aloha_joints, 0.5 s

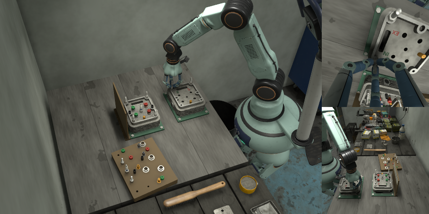R joints 43 17 115 9 41 -128, 297 -295 102, -1 -1 -100, 19 98 -1, 9, tips 0 -13 146, 10 6 146, -11 6 146. Torso joints 238. Base. Camera 791 885 1287, -24 -64 -73, -94 34 1
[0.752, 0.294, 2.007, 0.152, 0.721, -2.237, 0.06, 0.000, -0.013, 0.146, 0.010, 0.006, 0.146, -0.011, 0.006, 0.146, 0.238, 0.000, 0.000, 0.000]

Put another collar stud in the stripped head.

[0.750, 0.307, 2.009, 0.155, 0.707, -2.238, 0.00, 0.000, -0.002, 0.140, -0.004, -0.002, 0.138, 0.002, -0.002, 0.138, 0.238, 0.000, 0.000, 0.000]
